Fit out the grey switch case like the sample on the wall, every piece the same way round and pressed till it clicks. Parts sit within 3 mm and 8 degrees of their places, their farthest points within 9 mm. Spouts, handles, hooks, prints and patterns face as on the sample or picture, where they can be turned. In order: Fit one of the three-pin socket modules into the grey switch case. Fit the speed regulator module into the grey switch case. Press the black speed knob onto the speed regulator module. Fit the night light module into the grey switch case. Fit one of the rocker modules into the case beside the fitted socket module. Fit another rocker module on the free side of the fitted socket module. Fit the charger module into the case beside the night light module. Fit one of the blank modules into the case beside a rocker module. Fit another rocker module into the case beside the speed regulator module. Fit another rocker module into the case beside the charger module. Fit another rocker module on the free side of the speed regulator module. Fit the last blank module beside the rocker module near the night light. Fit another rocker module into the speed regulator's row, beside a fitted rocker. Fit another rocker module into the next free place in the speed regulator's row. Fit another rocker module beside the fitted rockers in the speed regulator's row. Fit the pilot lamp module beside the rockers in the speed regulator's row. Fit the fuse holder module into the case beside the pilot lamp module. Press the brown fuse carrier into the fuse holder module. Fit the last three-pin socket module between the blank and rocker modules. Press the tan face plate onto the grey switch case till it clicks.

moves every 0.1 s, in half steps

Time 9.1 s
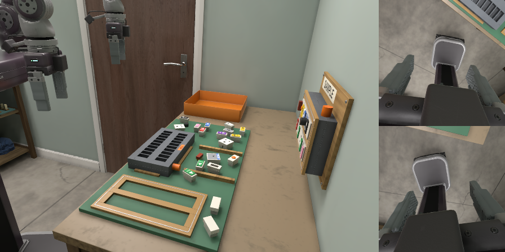C524 R413552405500600500505500400094e379435399 L437536481500600499505499400094e385434486

R498498500 L498498500
B502502498
B509506493
B518511487
B528517480
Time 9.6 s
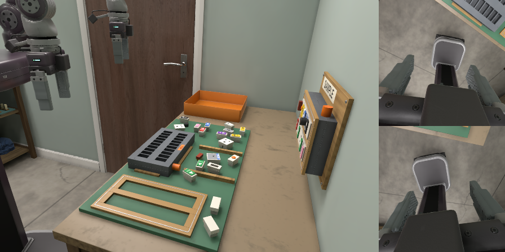C524 R416552405501600500503500400094e382435401 L442536481501600500502500400094e389434487

B536522474
B543527468
B549530464
B553532461
B556533459
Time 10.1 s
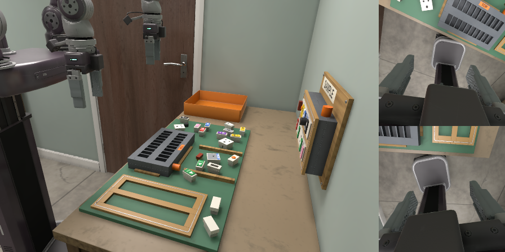C524 R437552412500600500490500401094e400435410 L472536484500600499489499401094e418434495

B558534458
B558535458
B556534459
B552532461
B547529465
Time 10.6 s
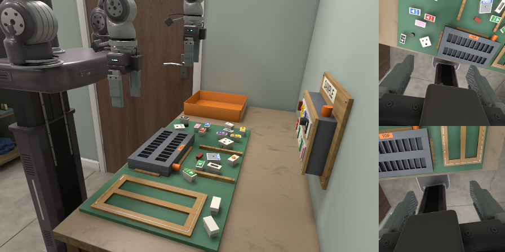C524 R460552414500600500476500403094e425435419 L505537481500600499475499403094e455434500

B542525470
B535521475
B526516481
B517511487
B508505494
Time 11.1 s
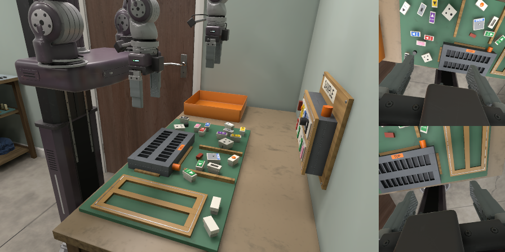C524 R474552414500600500468500405094e438435422 L524537477499600499467499406094e476434501

hold
hold
hold
hold
hold
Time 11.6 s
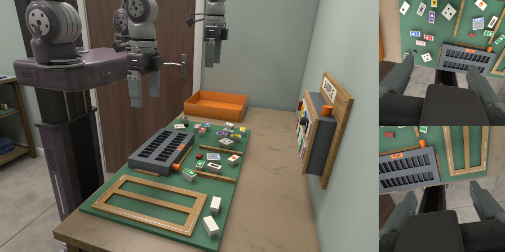C524 R473552414500600500467500405094e439435422 L524536476500600499467499406094e477434500

hold
hold
hold
hold
L503498496500500498500
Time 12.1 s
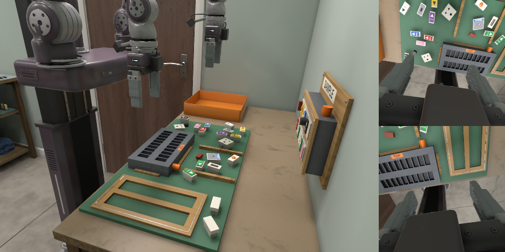C524 R473552414500600500467500405094e439435422 L524536476500600499467500406094e477434500

L510498489499502494500
L522494473494506487500
L537490457491510480500
L550486441488512476500
L560484428485514469500
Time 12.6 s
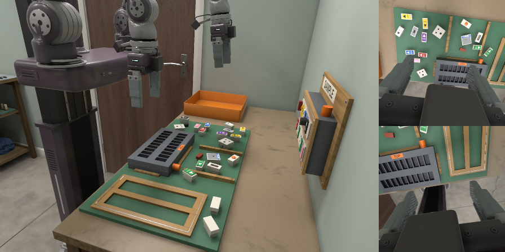C524 R473552414500600500467500405094e439435422 L532535467513599493461499408094e477435498

L567482422481516467500
L567480420481516467500
L567480422481516465500
L563480423483516465500
L555480434485514469500
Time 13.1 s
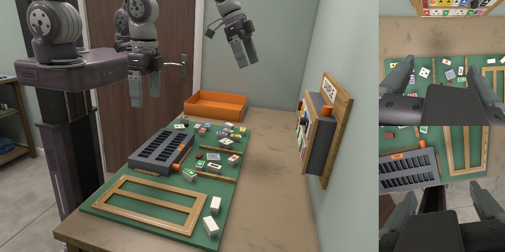C524 R473552414500600500467500405094e439435422 L551530444541587473447499415094e481439492

L543484446486510475500
L528488466490506484500
L513494484495504491500
L503496494
L500498500498500498500
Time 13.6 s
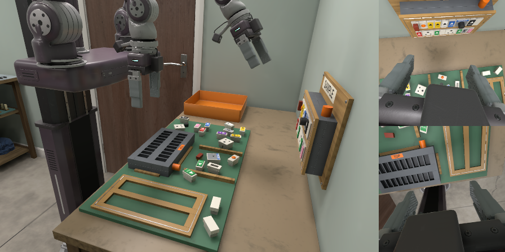C524 R473552414500600500467500405094e439435422 L557528438548581467443500418094e483441489

hold
L498498502
hold
R498506502e500508500 L498506502e500508498
R498520502e500522500 L498520502e502522498
R498534502e502536498 L498534502e502536498
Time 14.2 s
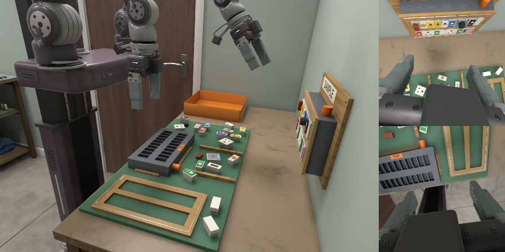C524 R473553414500600500467500405094e439437422 L557529438549581466443500418094e483443489

R498546500e507544497 L498546502e502544498
R498550500e509546497 L498548502e505546497
R498544502e504542499 L498544502e502542498
R498538502e500540500 L498538502e500540498
R498536502e500540500 L498536502e500540500
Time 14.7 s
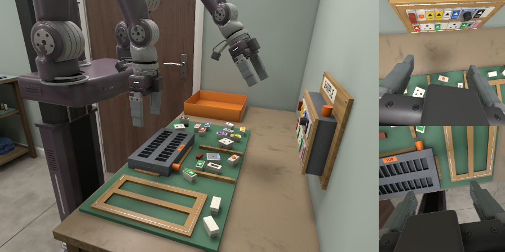C524 R473567414500600500467500405094e441449421 L557543438548581467443500418094e484455489

R498536502e500538500 L498536502e500540500
R498538502e502540500 L498538500e500540498
R500538502e502540500 L498538500e502540498
R500536502e500538500 L498534502e500538500
R498534500e498538500 L498534502e500538500
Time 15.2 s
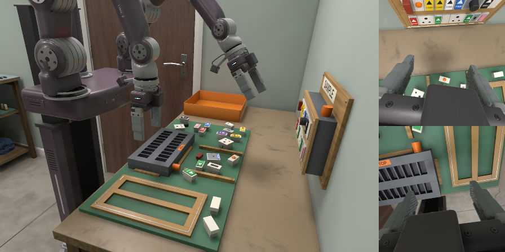C524 R473577414500600500467500405094e441459421 L557553438548581467443500418094e483465489

R498528500e494534501 L498528502e498536502
R498516502e489524502 L498516502e495528503
hold
hold
hold
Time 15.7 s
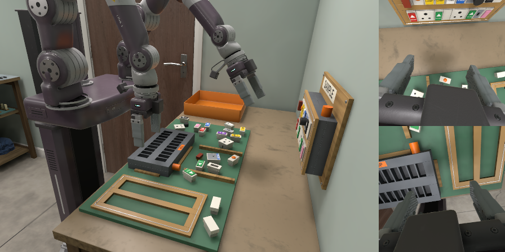C524 R473581414500600500467500405094e439464422 L557557438548581466443500418094e483471490

hold
hold
L497504504502500502461
L494512509505502505500
L488532524514504512500
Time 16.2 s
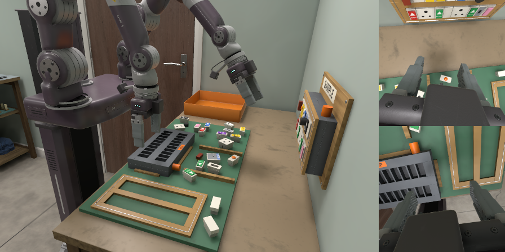C524 R473581414500600500467500405094e439464422 L556559438547582468443500418055e483471489

L480552539523506522500
L474572551526508528500
L468584560530510531500
L466588563529512533500
L465588565527514533500
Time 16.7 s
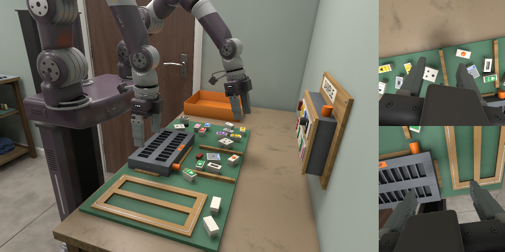C524 R473581414500600500467500405094e439464422 L550578452522597487435504424055e492479488

L468588564523514532500
L468584562518512527500
L471572552511510518500
L479558541507508509500
L488536526503506505500
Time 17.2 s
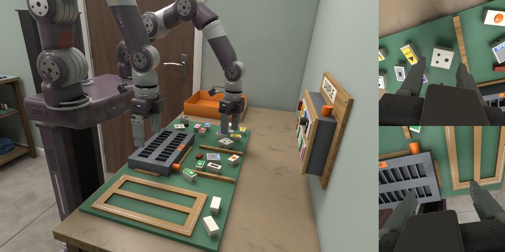C524 R473581414500600500467500405094e439464422 L543599466500600500427500432055e502490488

L492518513
hold
hold
hold
L500498502
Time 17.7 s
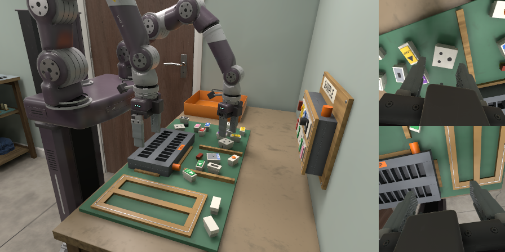C524 R473581414500600500467500405094e439464422 L542602468500600500426500433055e503492488

hold
L498502498
L497508495
L497518493
L497528495
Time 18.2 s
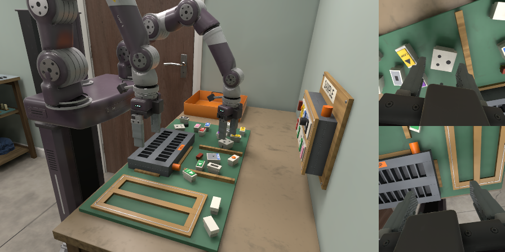C524 R473581414500600500467500405094e439464422 L542605467500600501426500433055e503493487

L496532497
L498528500
L498520500
L498512502498500498460
L498506502498500500460
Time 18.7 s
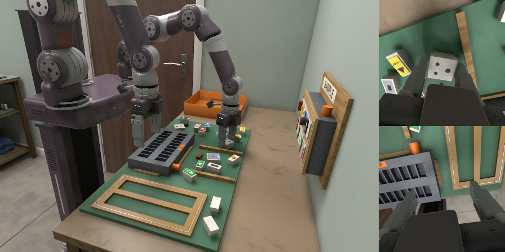C524 R473581414500600500467500405094e439464422 L542611467500600500426500433050e505498486

L498500502500500500460
L498500502500500500490
R500500500500500500461 L498498500500500500490
R502500502500496500500 L498488500500500500490
R505502505500492500500 L498470500
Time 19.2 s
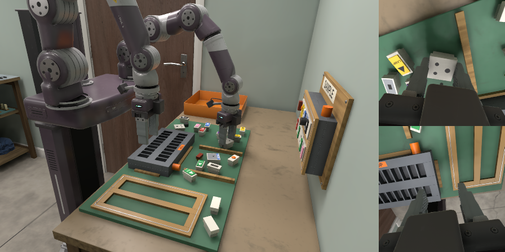C524 R474582414500600500469500405055e440464422 L542609467500600500426500433044e505497486

R517506509500480500500 L496440501500498500500
R530512515500466500500 L491418503500492500500
R543516521500454500500 L477428502500478500500
R551518524500446500500 L459450502500462500500
R555520525500442498500 L441474503500446500500
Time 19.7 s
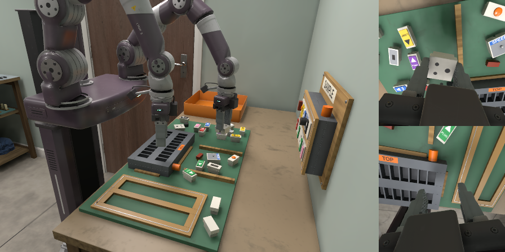C524 R483585418499600500502500400055e448468423 L537594467501600500438500422044e497484489

R557520525500440498500 L429490503500434502500
R557520525500440498500 L422498504500428502500
R557522525500440498500 L420498504500426500500
R555522525500440500500 L418498503500424500500
R556520527500440500500 L418498503500424502500
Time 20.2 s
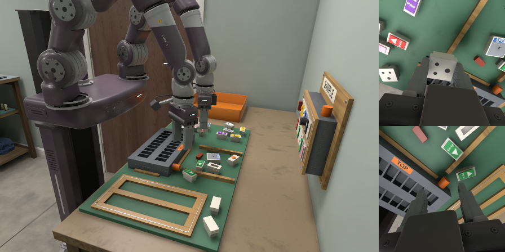C524 R500592426499600499559500419055e461476427 L515594468501600500506500400044e487477488

R557520525500440498500 L418498503500426502500
R557522525502440498500 L421498502500426502500
R557522525502440498500 L421498502500424500500
R557520525500440498500e519522507 L420498504500424500500e467482489
R557520525500440498500e532542515 L418500503498426500500
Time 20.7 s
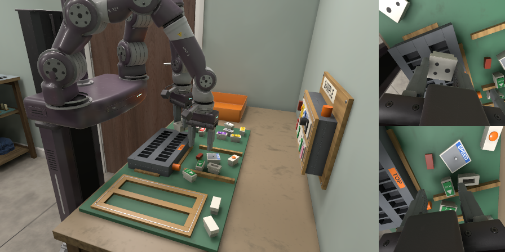C524 R514597432500600500591500458055e471486430 L496594469501600501564500423044e477472486

R555520525500442500500e534544514 L421502502498428502500
R549518522500450498500e529538511 L433508503500436502500
R540514516500460498500e523528510 L445512503500448502500
R525508510500474498500 L464512500500468500500
R511504506500488498500 L480508499500484500500
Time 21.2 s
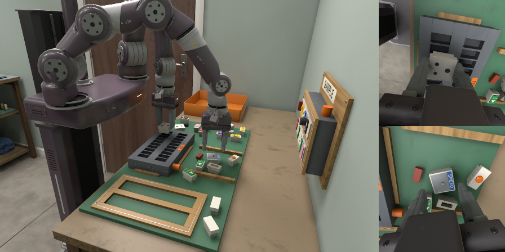C524 R526602437499600499600501498055e478495433 L481596470500600500593500464044e470471482

R502500502500496498500
hold
hold
hold
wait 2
R498496500 L498496502
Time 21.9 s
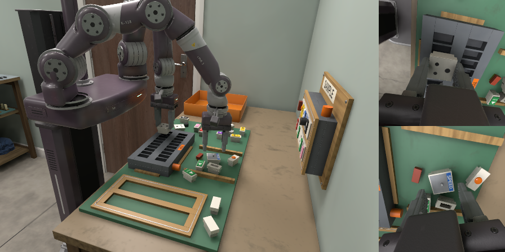C524 R526602437500600500600500500055e478495433 L480597470500600500594500467044e470472482

hold
L496498499
hold
hold
R498500502 L499500504
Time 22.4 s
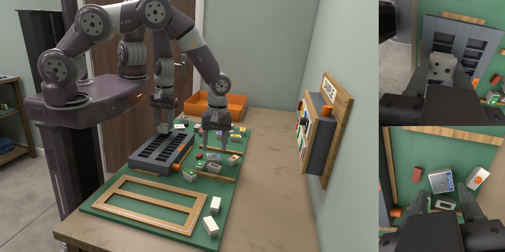C524 R526602437500600500600500500055e478495433 L479596470500600500594500467044e470471482

R497504504 L499502508500498500500
R499512506500498500500 L496504510
R499518506 L497508508
R499522504 L497514504
R500524502 L498518500
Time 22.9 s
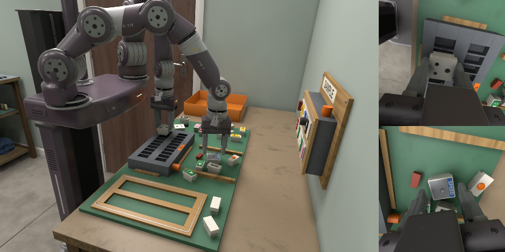C524 R526606438500600500600500501055e479498434 L479599471500600500595500468044e472473481

R498524502e508512501 L498518500e505518493
R496522501e510514500 L498518500e505518495
R498514500e506508501 L498518502e505518495
R498506500500500500460e506504499 L498518502e507518493
R498502500500500500460 L498520502
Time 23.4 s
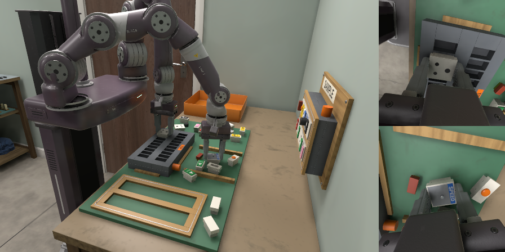C524 R526611438500600500600500501044e481501434 L479604471500600500595500468044e473478479

R498500500500500500460 L498522502
R500500500500500500490 L498524502
R500500500500500500490 L498522502
R500500500500500500490 L498522502
L498520502
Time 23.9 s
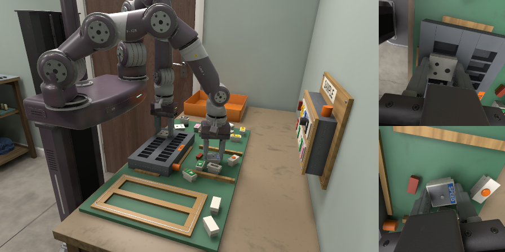C524 R526611438500600500600500501044e482501434 L479605471500600500595500467044e474479478

L498510500
L498500500
hold
L498498500
hold
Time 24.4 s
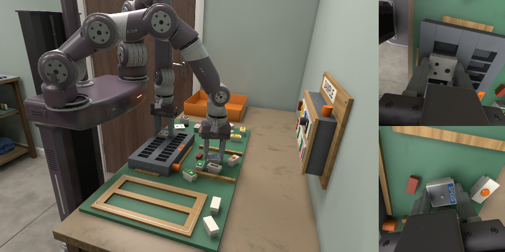C524 R527611438500600500600500501044e482501434 L479605471500600500595500467044e474479478

hold
Re502502500 L498498500500500500511e495502505
hold
hold
hold
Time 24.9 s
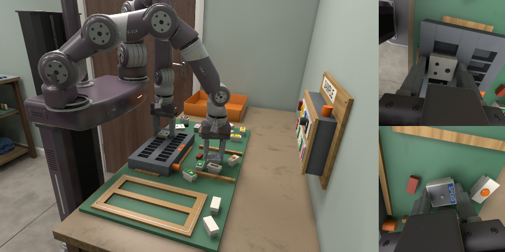C524 R527611438500600500600500501044e482501434 L479605471500600500595500467055e473479479

R498494502 L498492502
R498482502e502498500 L500480502e487486518
R496456501 L503468509500502500500e485476530
R492426501 L507460519500504500500e486470538
R478418501500504500500 L516466541500506500477e499472546
